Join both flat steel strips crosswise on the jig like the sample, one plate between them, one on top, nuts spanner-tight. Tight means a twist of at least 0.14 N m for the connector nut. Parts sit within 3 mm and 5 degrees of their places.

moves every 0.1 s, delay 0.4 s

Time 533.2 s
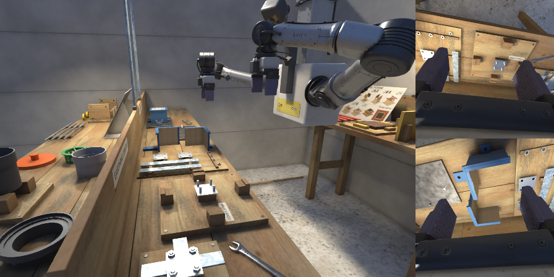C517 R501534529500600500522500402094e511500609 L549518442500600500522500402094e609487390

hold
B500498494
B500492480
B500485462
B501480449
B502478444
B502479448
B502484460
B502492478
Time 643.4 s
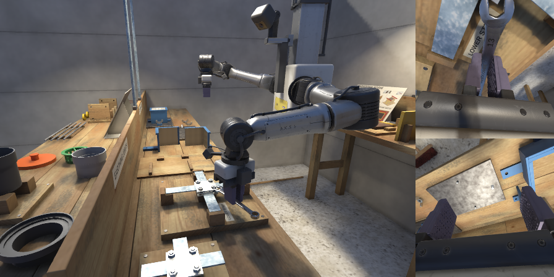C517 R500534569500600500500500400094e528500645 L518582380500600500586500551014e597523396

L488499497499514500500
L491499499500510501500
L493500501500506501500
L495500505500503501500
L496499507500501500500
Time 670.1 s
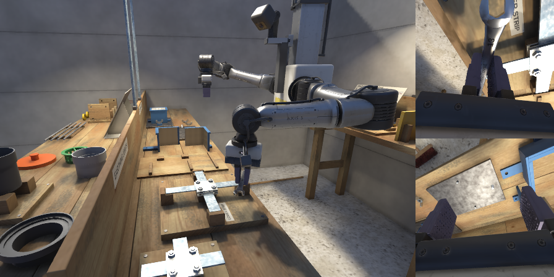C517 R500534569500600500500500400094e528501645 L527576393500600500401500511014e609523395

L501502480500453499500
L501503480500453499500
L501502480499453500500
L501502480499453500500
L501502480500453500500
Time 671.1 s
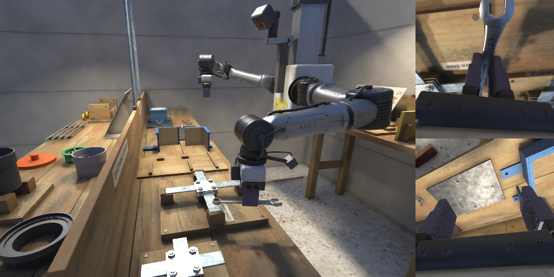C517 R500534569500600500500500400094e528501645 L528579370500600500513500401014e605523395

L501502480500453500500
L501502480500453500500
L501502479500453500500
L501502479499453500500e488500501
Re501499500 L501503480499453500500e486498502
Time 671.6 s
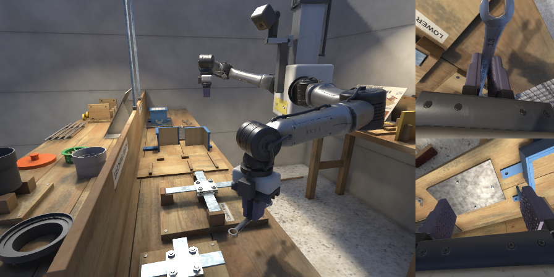C517 R500534569500600500500500400094e528501645 L529580359500600500586500448014e601523395

L501507481500454500500e485500503
L500516482500458500500e482503504
L501525485499466500500
L501526492499481500500
L501522497
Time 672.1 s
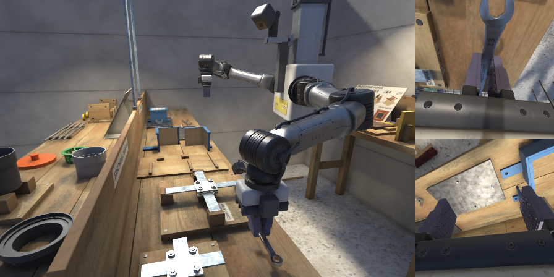C517 R500534569500600500500500400094e528501645 L530582348500600500594499534014e593524396

L500516500
L500511500500500500513
L500505500
L500501500
hold
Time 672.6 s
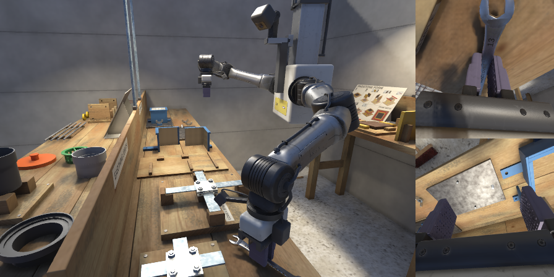C517 R500534569500600500500500400094e528501645 L530594343501600500572500569014e586527398

hold
hold
hold
hold
L500491500
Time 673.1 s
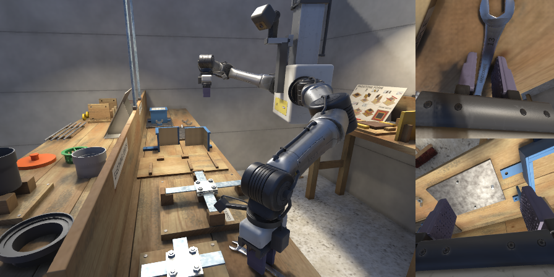C517 R500534569500600500500500400094e528501645 L530596343500600500572500569027e586528398

L501479500500500500540
L504466500500500500540
L507456501500500500540
L512452502500500500540
L515451503500500500540
L516453504501500500540
L514458504501500500540
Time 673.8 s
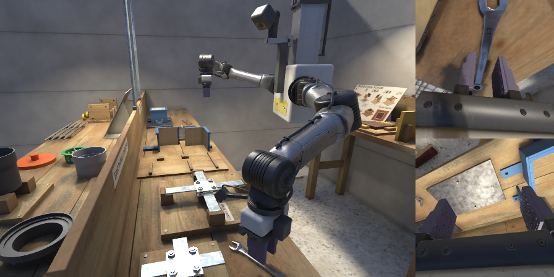C517 R499534569500600500500500400094e528501645 L531585343500600500572500569027e592524396

L510469502500500500538
L506480501
L503491501
L501498501
hold
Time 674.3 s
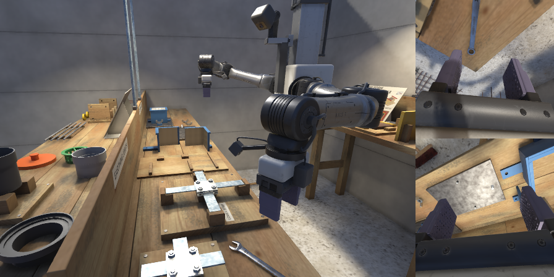C517 R500534569500600500500500400094e528501645 L539560344500600500572500569070e603521395

L500500500
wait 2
L495500502500500500460
L490502504500500500460
L483517506500500500460
L478533507
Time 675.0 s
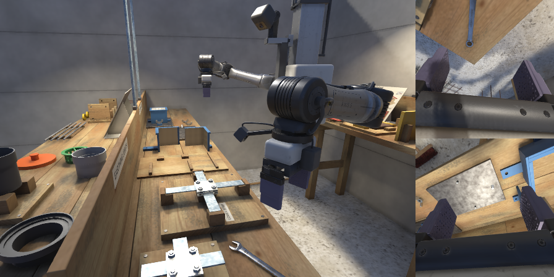C517 R500534569500600500500500400094e528501645 L540556345500600500572500569094e603521395

L477542508500500500460
L478544508500500500460
L480543507500500500460
L482539506500500500462e480504504
L488529504e485502503
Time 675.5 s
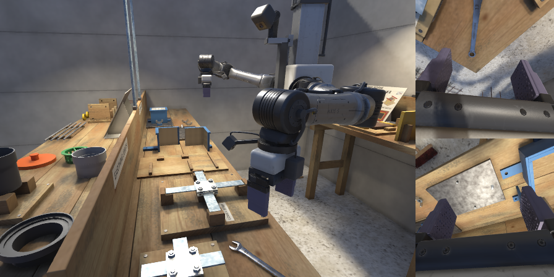C517 R500534569500600500500500400094e528501645 L532566347500600500572500569078e597522396

L493518502
L498508500
L500502500
hold
hold
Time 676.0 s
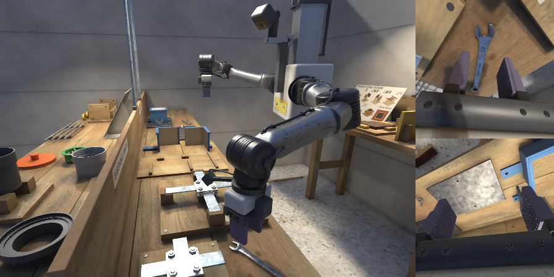C517 R499534569500600500500500400094e528501645 L523586351500600500572499569033e587525398

L507504493
L513509486
L517513483
L516515484
L510515489
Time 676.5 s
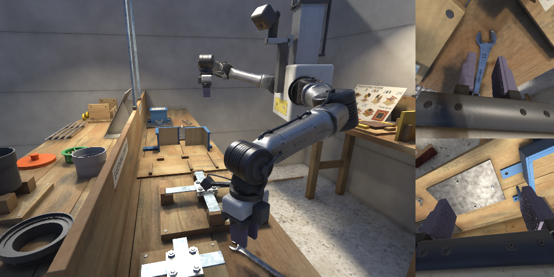C517 R499534569500600500500500400094e528501645 L523588350500600500573500569026e587525398

L504513496
L501507499
hold
hold
L499500500500500500474
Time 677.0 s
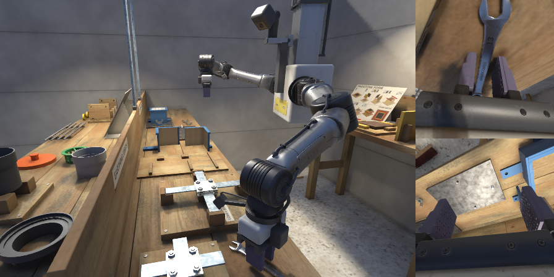C517 R500534569500600500500500400094e528501645 L530596343500600500572500569026e586528398

hold
hold
hold
hold
hold
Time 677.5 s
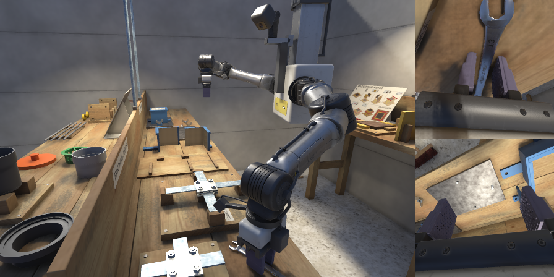C517 R500534569500600500500500400094e528501645 L530596343500600500572500569026e585528398

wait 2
L500488501500501500500
L498475504500503500500
L491466513500511500500
L482463525500521500500
L474470537500530500500
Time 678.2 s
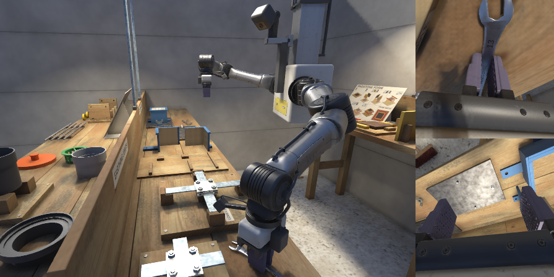C517 R500534569500600500500500400094e528501645 L530596343500600500573499569014e586527398

L470480545500536500500
L468488548501538500500
L468492548501538500500
Re500500500 L467493549500539500500e483495504
L467494548500539500500e480494506
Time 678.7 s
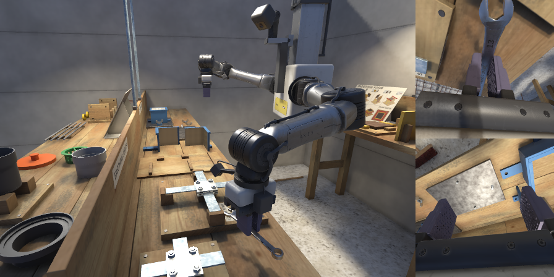C517 R500534569500600500500500400094e528501645 L521579356500600500593500537014e591523397

L468495547501538500500
L471498543501535500500
L479502532500526500500
L487505519500515500500
L495504508500507500500
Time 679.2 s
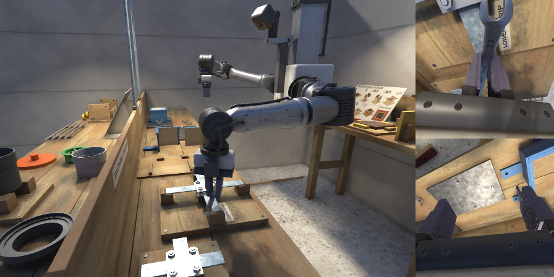C517 R500534569500600500500500400094e528501645 L503575383500600500593500465014e581521399

hold
hold
hold
L492495495
L482492488500499500500
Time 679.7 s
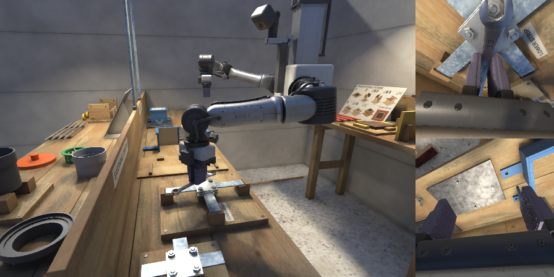C517 R500534569500600500500500400094e528501645 L495576395500600500576500435014e575521401

L471502481500498500500
L466514478500497500500
L477519486
L492517495
L502511500
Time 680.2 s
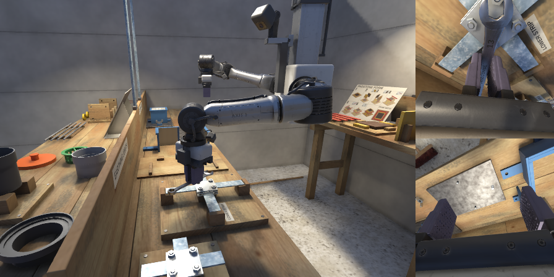C517 R500534569500600500500500400094e528501645 L489574391500600500576500435014e567521405

L504504502
L502500503e504495497
L501499503
L499499503500502500500
L497500504500504500500
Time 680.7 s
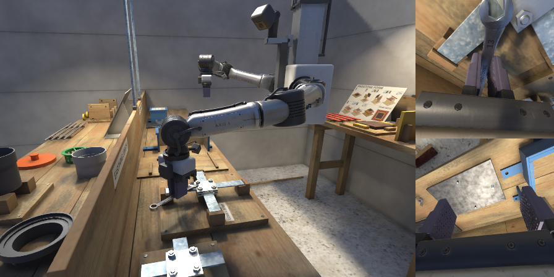C517 R500534569500600500500500400094e528501645 L482582387500600500578500437014e560525409

L494500506500507500500
L493499507500511500500
L492499508500513500500
L492500509500514500500
L492500510501515501500
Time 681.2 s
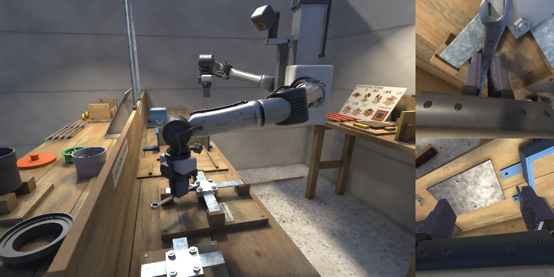C517 R500534569500600500500500400094e528501644 L482582389500600500575500434014e559524410

L493500510501514501500
L496500509500510500500
L499500507500507500500
L502500507
L505500506
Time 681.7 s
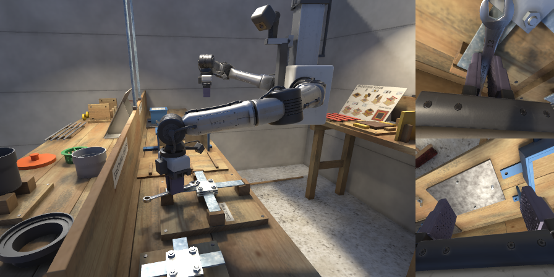C517 R500534569500600500500500400094e528501644 L478582393500600500554500416014e556524412

L504500505501500501500
hold
L500500501500500500500
hold
L499499501500501500500
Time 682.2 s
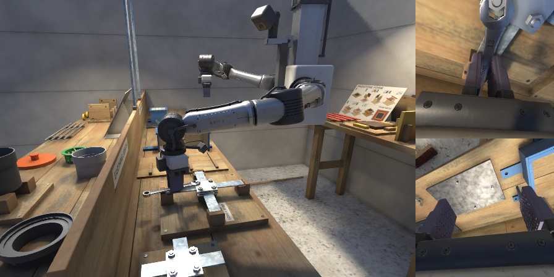C517 R500534569500600500500500400094e528501644 L479582396500600500546500411014e559524410

L498499504500506500500
L496499508500513500500
L495500509500516500500
L494500513501519500500
L499500501500498500500
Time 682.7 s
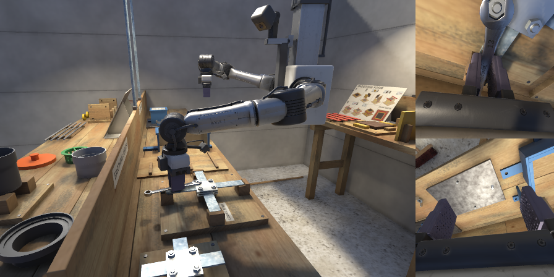C517 R500534569500600500500500400094e528501644 L479582397500600500543500410014e559524410

hold
hold
hold
hold
L499500503500506500500
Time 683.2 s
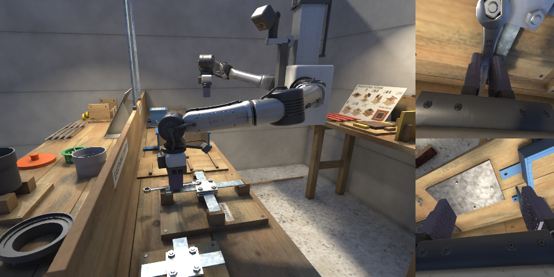C517 R500534569500600500500500400094e528501645 L478582398501600499536499407014e558524410

L498500506500511500500
L499500506500509500500
L499500505
hold
hold
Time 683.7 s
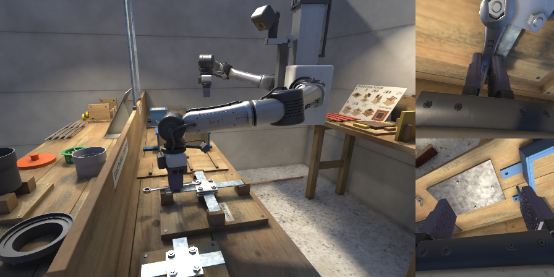C517 R500534569500600500500500400094e528501644 L478582398500600499531499405014e558524410

L498500501501500500500
L496499497501496500500
L491498494
L488494490500498501500
L494484485499493502500
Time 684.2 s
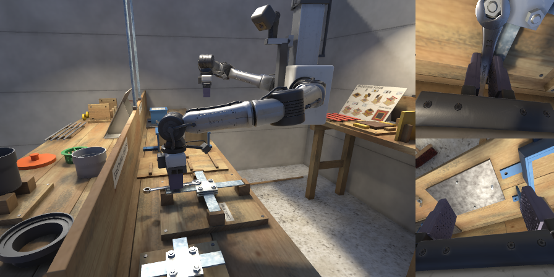C517 R500534568500600500500500400094e528501644 L478582398500600498528498404015e558525411

L510479482500485501500
L529486472500472500500
Re500500500 L541496463500460500500e534495479
L544500458500455500500e536497479
L543502457501455500500e535500483
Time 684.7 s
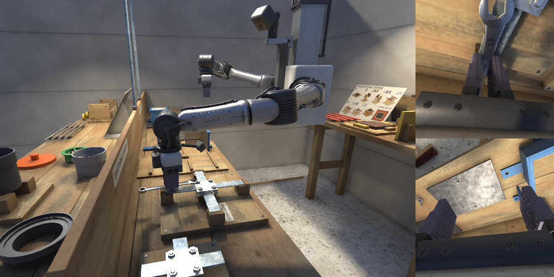C517 R499534569500600500500500400094e528501645 L476577394500600499539499408014e557523411

L542503458501456500500e532502486
L543504459500455500500e531502488
L543503459499455500500e529502490
L542503458499456500500e526501492
L542507458500456500500
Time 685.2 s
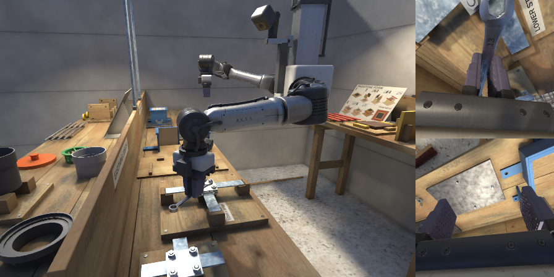C517 R499534569500600500500500400094e528501644 L498576373500600500592500461014e576522401

L541512461500457500500
L533524469500466500500
L522535479500477500500
L510533489499489500500
L502524497499497500500
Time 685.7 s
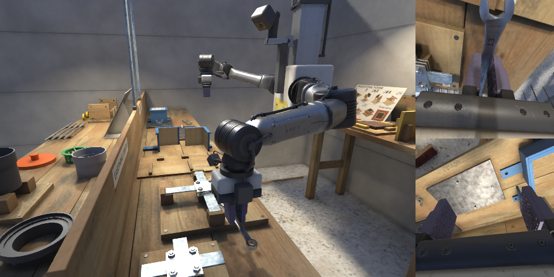C517 R499534569500600500500500400094e528501644 L522579350500600500590500544014e589524397

L499516500
L500511500500500500513
L500506500
hold
hold
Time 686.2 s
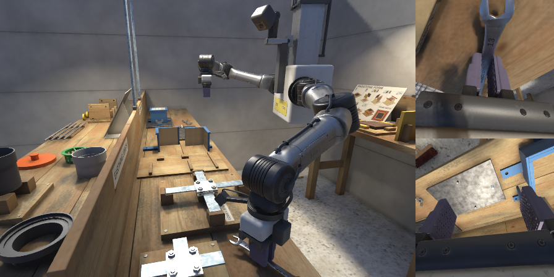C517 R500534569500600500500500400094e528501645 L530594342500600500573500569014e587528398

hold
hold
hold
hold
hold
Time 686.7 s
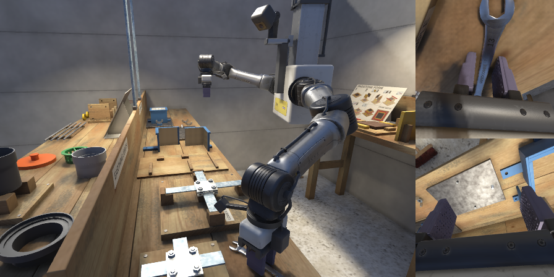C517 R500534569500600500500500400094e528501644 L530596342500600500573500569027e586529398

hold
L501500499
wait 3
L500490500
L501478500500500500540
L504465500500500500540
L508457502500500500540
L512452502500500500540
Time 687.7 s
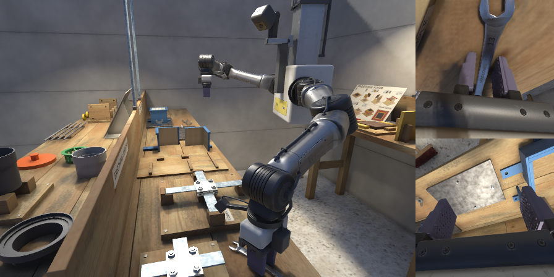C517 R500534569500600500500500400094e528501644 L530596342500600500573500569027e587528398

L515451503500500500540
L515453504500500500540
L514458503501500500540
L510469502501500499540
L506480502500500499534
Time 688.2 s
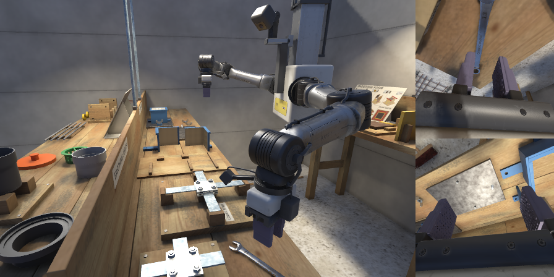C517 R500534569500600500500500400094e528501644 L534574343500600499573501569038e599523395

L503491501
hold
L500500500
hold
hold
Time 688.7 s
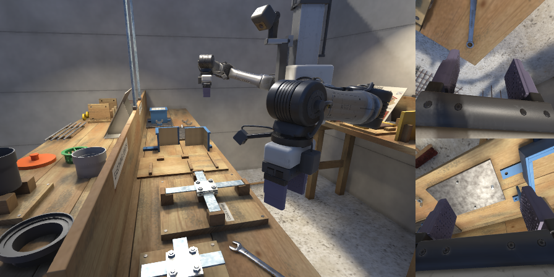C517 R499534569500600500500500400094e528501644 L540556344500600499573501569067e604521395

hold
hold
hold
hold
hold
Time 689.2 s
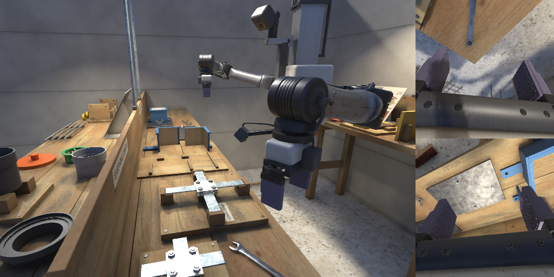C517 R500534569500600500500500400094e528501644 L540556344500600500573500569094e603521395

hold
hold
hold
hold
hold
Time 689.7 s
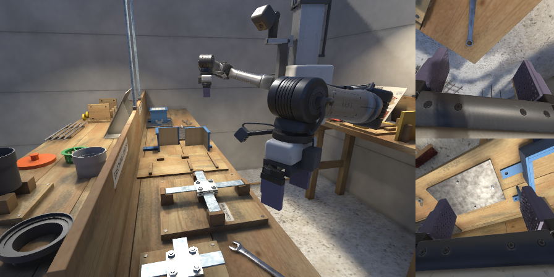C517 R500534569500600500500500400094e528501644 L540556344500600500573500569094e603521395

hold
hold
hold
hold
hold
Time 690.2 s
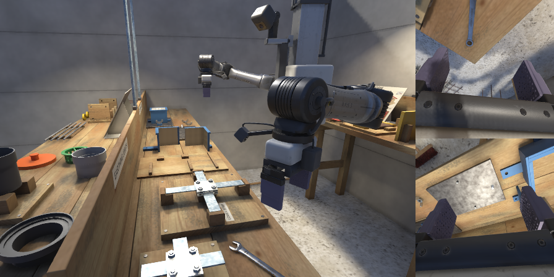C517 R500534569500600500500500400094e528501644 L540556344500600500573500569094e603521395

done
